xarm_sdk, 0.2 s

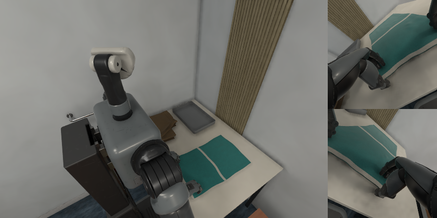R 280 -125 19, 9 0 -100, 100 -2 9, 44, tips 16 13 124, 26 73 125, 6 74 125, -15 74 121. L 285 89 19, 8 -2 -100, -100 3 -8, 46, tips 15 -12 124, 26 -75 124, 6 -74 124, -15 -74 121. Base. Camera -6 -427 1034, 34 68 -64, 86 -50 -8
right.set_servo_cartesian([279.8, -124.5, 19.2, 174.9, -0.4, 88.8])
right.set_gripper_position(386)
right.move_thumb(16.0, 13.4, 123.6)
right.move_index(25.9, 73.5, 124.6)
right.move_middle(5.6, 73.6, 124.7)
right.move_ring(-15.0, 73.7, 120.7)
left.set_servo_cartesian([285.1, 88.5, 18.9, -175.4, -1.2, -91.8])
left.set_gripper_position(403)
left.move_thumb(15.4, -12.4, 123.6)
left.move_index(26.1, -74.6, 124.2)
left.move_middle(5.6, -74.2, 124.2)
left.move_ring(-15.0, -73.6, 120.7)
base.move(0.0, 0.0, 0.0)

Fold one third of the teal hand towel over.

right.set_servo_cartesian([286.1, -125.8, 16.2, 173.4, 0.1, 88.8])
right.set_gripper_position(223)
right.move_thumb(17.1, 18.8, 123.5)
right.move_index(25.9, 68.5, 124.6)
right.move_middle(5.6, 68.6, 124.7)
right.move_ring(-15.2, 70.5, 120.7)
left.set_servo_cartesian([290.5, 89.6, 14.9, -173.9, -0.7, -91.3])
left.set_gripper_position(262)
left.move_thumb(16.5, -13.4, 123.6)
left.move_index(26.1, -70.6, 124.2)
left.move_middle(5.6, -70.2, 124.2)
left.move_ring(-15.0, -68.6, 120.7)
base.move(0.1, 0.0, 0.0)
